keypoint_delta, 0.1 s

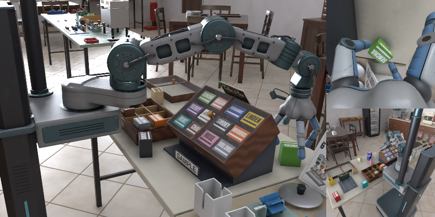R 426 512 1009, 0 100 0, 99 0 -14, 77, tips 0 -48 158, 124 0 138, 0 48 158, -124 0 138. Base. Camera 594, 0 37 93, 100 -1 0

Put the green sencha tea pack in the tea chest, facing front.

R500511500505501499496500501t500500500i500500500m500500500r500500500 B500500500
